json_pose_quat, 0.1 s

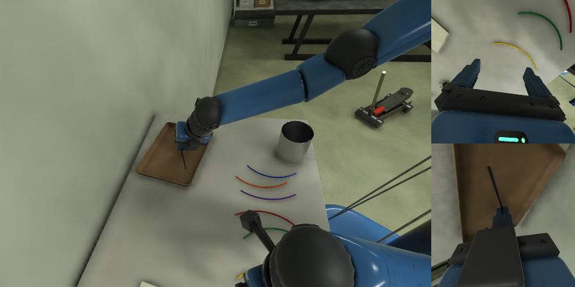R 777 -85 33, 52 -19 -83, 82 37 43, 2. L 506 267 82, 10 -3 -99, -87 -48 -7, 94. Camera 558 341 563, 16 -64 -75, -98 -18 -6
{"right": {"position": [0.777, -0.085, 0.033], "rotation": [0.279, 0.554, 0.781, 0.075], "gripper": 0.002}, "left": {"position": [0.506, 0.267, 0.082], "rotation": [0.012, -0.859, 0.509, -0.052], "gripper": 0.094}}

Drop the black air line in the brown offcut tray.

{"right": {"position": [0.777, -0.085, 0.031], "gripper": 0.000}, "left": {"position": [0.506, 0.266, 0.079]}}
